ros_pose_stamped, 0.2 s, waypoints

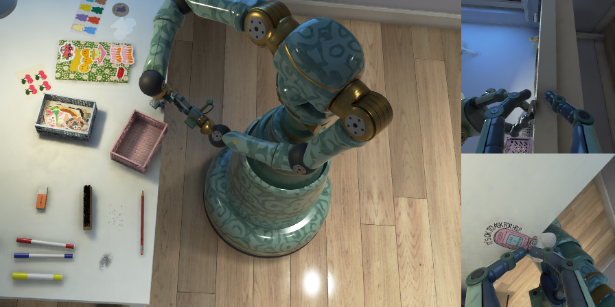R 267 -293 11, -34 -3 -94, -94 -9 34, 3, tips 0 -17 91, 0 -4 91. L 245 -283 -2, 11 -99 0, -1 0 -100, 14, tips 0 12 97, 0 -12 97. Camera 865 349 1669, -34 -22 -91, -72 68 11
right_pose: {position: {x: 0.2672, y: -0.2934, z: 0.0109}, orientation: {x: 0.728, y: -0.664, z: -0.118, w: 0.127}}
right_gripper: {position: 0.0026}
right_thumb: {thumb_x: 0.0000, thumb_y: -0.0174, thumb_z: 0.0910}
right_index: {index_x: 0.0000, index_y: -0.0039, index_z: 0.0915}
left_pose: {position: {x: 0.2447, y: -0.2830, z: -0.0015}, orientation: {x: -0.039, y: 0.705, z: -0.707, w: 0.036}}
left_gripper: {position: 0.0135}
left_thumb: {thumb_x: 0.0000, thumb_y: 0.0123, thumb_z: 0.0966}
left_index: {index_x: 0.0000, index_y: -0.0121, index_z: 0.0971}

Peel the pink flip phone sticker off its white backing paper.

right_pose: {position: {x: 0.2662, y: -0.2931, z: 0.0072}, orientation: {x: 0.727, y: -0.664, z: -0.120, w: 0.129}}
right_gripper: {position: 0.0000}
right_thumb: {thumb_x: 0.0000, thumb_y: -0.0226, thumb_z: 0.0940}
right_index: {index_x: 0.0000, index_y: -0.0119, index_z: 0.0857}
left_pose: {position: {x: 0.2450, y: -0.2877, z: -0.0012}, orientation: {x: -0.040, y: 0.706, z: -0.707, w: 0.036}}
left_gripper: {position: 0.0134}
left_thumb: {thumb_x: 0.0000, thumb_y: 0.0125, thumb_z: 0.0966}
left_index: {index_x: 0.0000, index_y: -0.0119, index_z: 0.0972}
